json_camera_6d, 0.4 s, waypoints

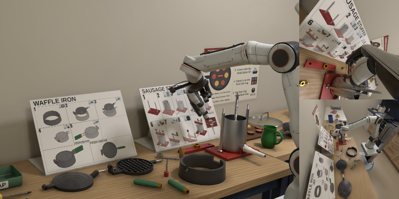R 240 63 1940, 43 85 30, -16 -26 95, 44, tips 21 34 177, 34 99 178, 9 99 178, -14 57 94, -31 56 85. Base. Camera 691, 4 -97 -24
{"arm": {"position": [0.240, 0.063, 1.940], "rotation": [-0.890, 0.455, -0.026, -0.159, -0.257, 0.953], "gripper": 0.044, "thumb": [0.021, 0.034, 0.177], "index": [0.034, 0.099, 0.178], "middle": [0.009, 0.099, 0.178], "ring": [-0.014, 0.057, 0.094], "little": [-0.031, 0.056, 0.085]}, "base": [0.000, 0.000, 0.000]}

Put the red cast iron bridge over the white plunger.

{"arm": {"position": [0.217, 0.166, 1.973], "rotation": [-0.994, -0.012, -0.107, -0.101, -0.240, 0.965], "gripper": 0.044, "thumb": [0.021, 0.034, 0.177], "index": [0.034, 0.099, 0.178], "middle": [0.009, 0.099, 0.178], "ring": [-0.014, 0.057, 0.093], "little": [-0.030, 0.056, 0.085]}, "base": [0.000, 0.000, 0.000]}
